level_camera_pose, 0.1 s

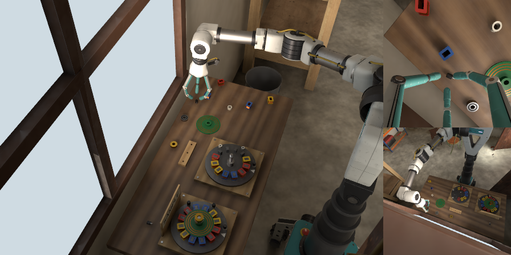R 16 1346 1295, -6 100 1, -7 0 -100, 32, tips 0 -22 199, 19 11 199, -20 11 199. Base. Camera 1386, 0 77 64, 100 0 0
R504836574494600501493500400032t500500500i500500500m500500500 B500500500

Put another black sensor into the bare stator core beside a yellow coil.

R504838574493600500493500400031i499500500
